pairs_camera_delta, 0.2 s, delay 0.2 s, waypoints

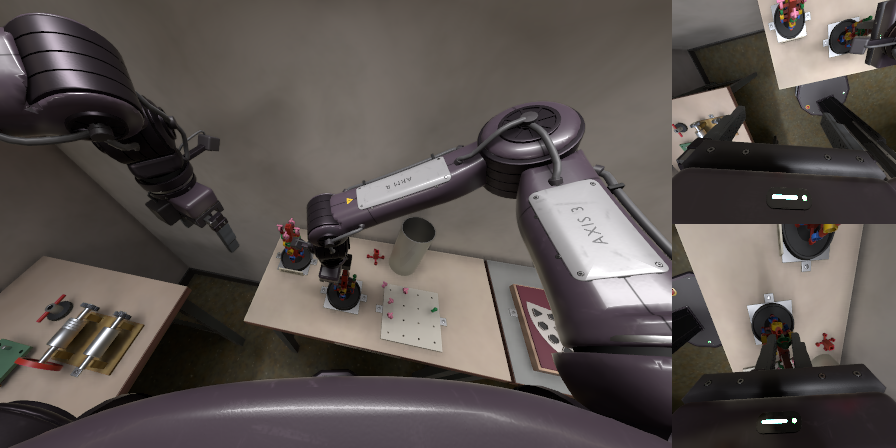R -2 131 640, 4 45 89, 20 -88 44, 21. L -246 16 435, 0 62 78, 87 38 -30, 110. Base. Camera 755, 0 -62 -78

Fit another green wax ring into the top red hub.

R: position x=+0 y=+1 z=+0 rotation rx=+0.1 ry=-0.1 rz=+0.1 grip=-1 | L: position x=+0 y=+0 z=+0 rotation rx=+0.0 ry=+0.0 rz=+0.0 | base forward=-1 left=+0 turn_left=+0.0
